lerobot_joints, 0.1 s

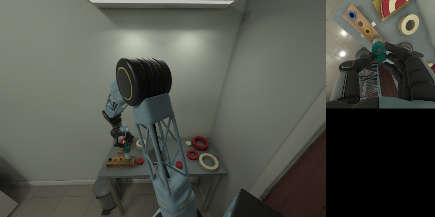R joints 11 17 8 114 -13 50 94, 623 -79 1106, 0 -13 -99, 2 -99 13, 32, tips 0 -26 176, 30 19 177, 0 29 179, -30 18 177. Torso joints 543. Camera 4 139 1722, 62 -62 -48, -71 -71 0
{"j1.pos": 11.2, "j2.pos": 17.2, "j3.pos": 8.0, "j4.pos": 113.6, "j5.pos": -12.9, "j6.pos": 49.8, "j7.pos": 93.6, "grip.pos": 21, "thumb_x.pos": 0.0, "thumb_y.pos": -26.2, "thumb_z.pos": 176.2, "index_x.pos": 30.3, "index_y.pos": 19.3, "index_z.pos": 176.8, "middle_x.pos": 0.0, "middle_y.pos": 28.8, "middle_z.pos": 179.2, "ring_x.pos": -30.3, "ring_y.pos": 18.3, "ring_z.pos": 176.9, "t1.pos": 543.1}

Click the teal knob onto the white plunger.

{"j1.pos": 11.5, "j2.pos": 17.0, "j3.pos": 8.2, "j4.pos": 113.4, "j5.pos": -12.4, "j6.pos": 50.0, "j7.pos": 93.1, "grip.pos": 26, "thumb_x.pos": 0.0, "thumb_y.pos": -31.7, "thumb_z.pos": 176.2, "index_x.pos": 30.3, "index_y.pos": 25.3, "index_z.pos": 177.3, "middle_x.pos": 0.0, "middle_y.pos": 33.2, "middle_z.pos": 179.2, "ring_x.pos": -30.3, "ring_y.pos": 25.4, "ring_z.pos": 177.3, "t1.pos": 543.1}
